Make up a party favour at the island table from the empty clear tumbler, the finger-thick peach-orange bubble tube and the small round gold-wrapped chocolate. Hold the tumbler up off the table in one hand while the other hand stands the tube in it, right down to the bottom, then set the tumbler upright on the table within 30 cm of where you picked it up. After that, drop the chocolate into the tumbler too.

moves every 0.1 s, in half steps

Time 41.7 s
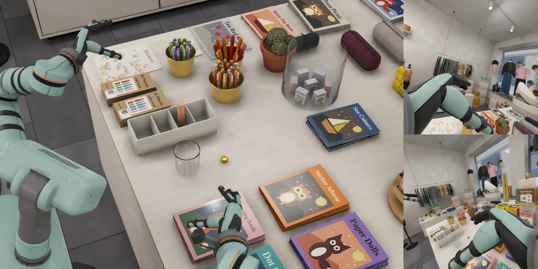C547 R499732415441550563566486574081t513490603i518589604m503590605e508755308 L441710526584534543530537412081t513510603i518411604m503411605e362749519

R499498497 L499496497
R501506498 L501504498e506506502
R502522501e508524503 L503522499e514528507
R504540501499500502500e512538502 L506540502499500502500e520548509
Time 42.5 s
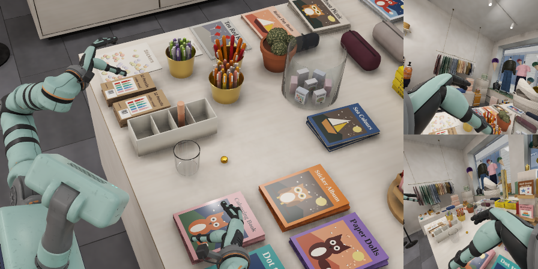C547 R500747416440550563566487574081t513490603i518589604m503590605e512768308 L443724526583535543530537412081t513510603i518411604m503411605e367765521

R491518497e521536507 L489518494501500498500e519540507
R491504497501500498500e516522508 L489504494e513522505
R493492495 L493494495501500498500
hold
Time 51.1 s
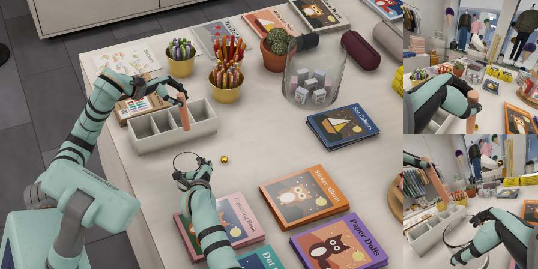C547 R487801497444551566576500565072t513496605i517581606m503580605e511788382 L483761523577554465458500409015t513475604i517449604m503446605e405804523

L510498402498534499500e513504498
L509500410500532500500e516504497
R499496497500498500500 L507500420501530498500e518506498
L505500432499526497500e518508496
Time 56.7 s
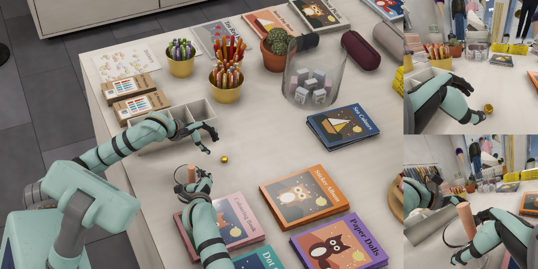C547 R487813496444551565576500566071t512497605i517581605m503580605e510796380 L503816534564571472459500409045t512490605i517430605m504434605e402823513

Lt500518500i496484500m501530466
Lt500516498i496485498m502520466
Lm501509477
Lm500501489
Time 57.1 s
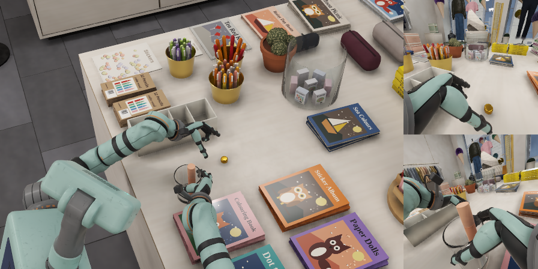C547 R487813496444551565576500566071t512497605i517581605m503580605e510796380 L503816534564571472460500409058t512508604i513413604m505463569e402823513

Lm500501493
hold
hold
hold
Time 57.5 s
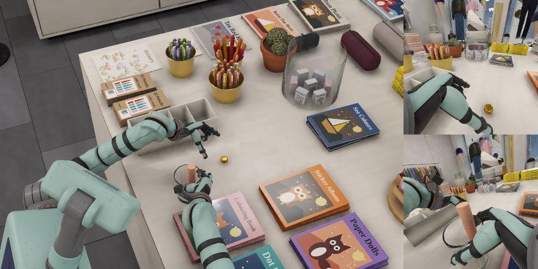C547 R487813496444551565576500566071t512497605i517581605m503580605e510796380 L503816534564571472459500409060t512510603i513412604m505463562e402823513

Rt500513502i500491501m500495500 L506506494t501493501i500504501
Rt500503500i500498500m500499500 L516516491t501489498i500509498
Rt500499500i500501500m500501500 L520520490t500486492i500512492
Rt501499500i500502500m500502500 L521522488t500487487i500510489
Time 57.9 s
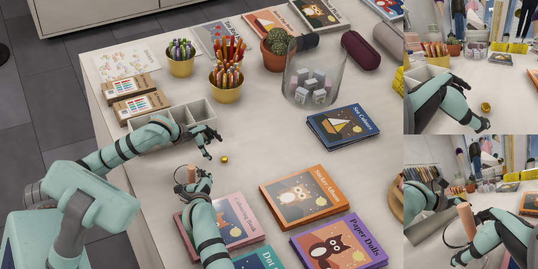C547 R487813496444551565576500566074t512495604i517582605m503581605e510796380 L506819533564571471459500409043t513499602i513423604m505464562e404825511

Rt501499500i500502500m500502500 L519522488499500497500t500490488i500509487
R499494496t501499500i500502500m500503500 L517520489t500491493i500509493
R510486484t501496499i500503500m500507500 L516518491500500500500t499498500i500502500
R521476471t501495499i501504499m500507500 L516516491t500500499i500500499
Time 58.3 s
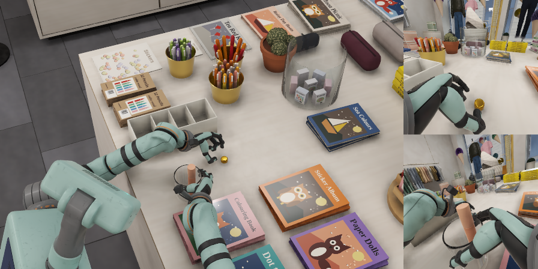C547 R488812495443551565576500566080t512493604i517586605m503585605e511796379 L510825531565570471459500409027t513488591i513433592m505464562e407827509

R534466457t500496499i501504499 L512514489t500498499i500501499
R542458447 L509512493t501494498i501507497m500500499
R545454444i500501500 L508510494t500498499i500499499m500500501
R545454444 L508508496t500499500i500501500
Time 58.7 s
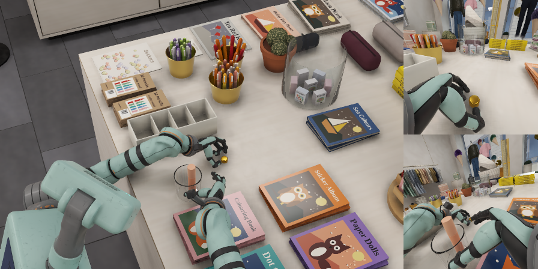C547 R497804485444551565576500565081t513489603i518590604m503590605e517790368 L513829530565570471459500409023t513485590i513436591m505464562e408829507

R539458450 L506506496t500497499i500504499m500500499
R531468460 L502504494t500500501i500502500m500499500
R517482476 Lt500498500i500503500m500500499
R503492491 L498498499t500502501i500498501m500500501
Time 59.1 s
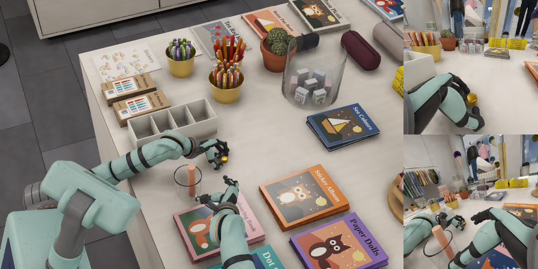C547 R504798477444551565576500565081t513489603i518589604m503590605e521784360 L514830529565570471459500409022t513484591i514437591m505463562e409830506

Lt500501500
hold
hold
L501496498
hold
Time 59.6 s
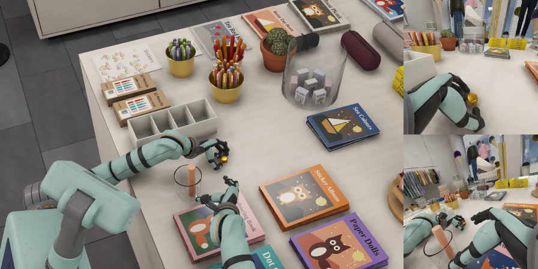C547 R503798477444551565576500566081t513489603i518589604m503590605e521784360 L514830529565570471459500409023t513485591i514436592m505463563e409830506

R500498500
hold
L499496497
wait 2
Lt501495500i500505500
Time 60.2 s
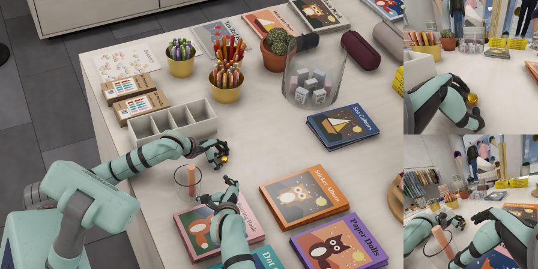C547 R504798477444551565576500566081t513489603i518589604m503590605e521784360 L514830529565570471459500409023t513485591i514436592m505463563e409830506

hold
Li501505500
Li501505500
Lt500498500i501505500
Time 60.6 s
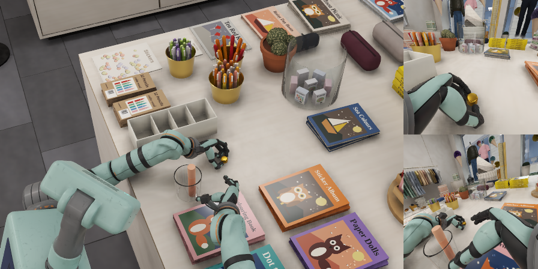C547 R504798477444551565576500566081t513489603i518589604m503590605e521784360 L514830529565570471459500409016t514481591i514441592m505463563e409830506

Li500505500
Lt500497500i500505500
Lt500497500i500505500
Lt501496500i501505500
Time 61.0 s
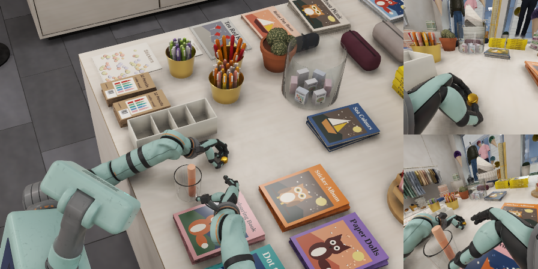C547 R504798477444551565576500566081t513489603i518589604m503590605e521784360 L514830529565570471459500409011t514478591i515447592m505463563e409830506

Lt500500499i500502499m500500499
Lt500497498i501503497m500500497
hold
L495488496t501495498i501505498m500500497
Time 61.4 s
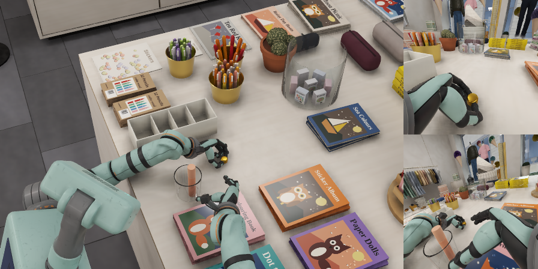C547 R504798477444551565576500566081t513489603i518589604m503590605e521784360 L514830529565570471459500409010t514478590i515447591m505463561e409830506

L486474493m500500497
L472454488t500497499
L460436481m500500497
L451426476500504500500
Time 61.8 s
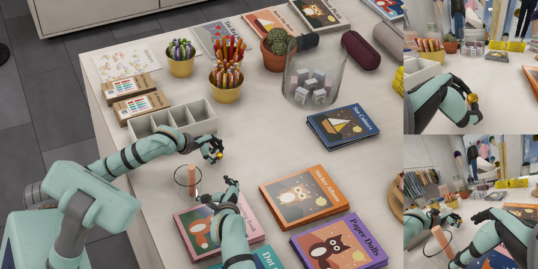C547 R504798477443551565575500566081t513489603i518589604m503590605e521784360 L509822527565570471460500409009t515477591i515447592m505463557e406828509

L442422471499506497500
L434426464497510497500m500499498e464482517
L428440453498516495500
L426452444496520492500
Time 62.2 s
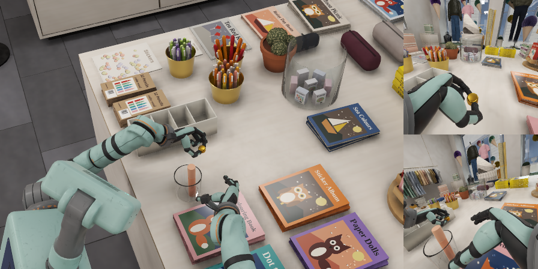C547 R504798477443551565575500566081t513489603i518589604m503590605e521784360 L497808521565569467455500411010t515477591i515447592m505463555e396824512

L426454440493526491500
L435456439493528491500
L450460438493526491500e468498495
L473480444494520494500e489510490
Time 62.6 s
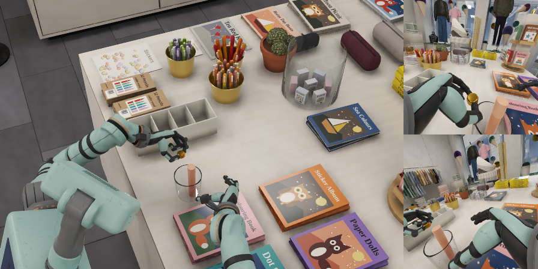C547 R504798477443551565575500566081t513489603i518589604m503590605e521784360 L482799508563563453440501420010t515477591i515447592m505462554e384822512

L498512453495514496500e503526480
L511528464e511532476
L512528477498504499500
R499496497 L507518486
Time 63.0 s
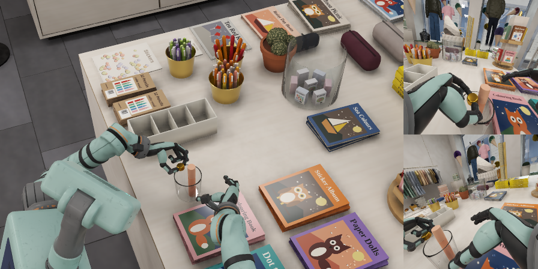C547 R504798477443551565576500566081t513489603i518589604m503590605e521784360 L482803498560559446433500426010t515477591i515447592m505462554e385828507

L503506492
L499500496
hold
hold
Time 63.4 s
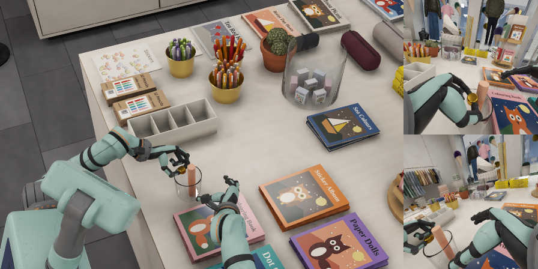C547 R504798477444551565576500566081t513489603i518589604m503590605e521784360 L483804497560559446433500426010t515477591i515447592m505462554e385829506

L502496501
L503496503
L502496505502500501500
L501496504
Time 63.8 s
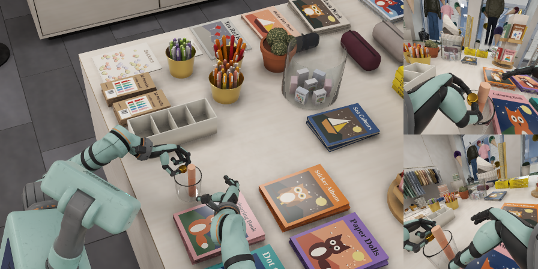C547 R504798477444551565576500566081t513489603i518589604m503590605e521784360 L483804499559560446433500426010t515477591i515447592m505462554e386828507

hold
L501496498
hold
hold
Lt500498499i501504499
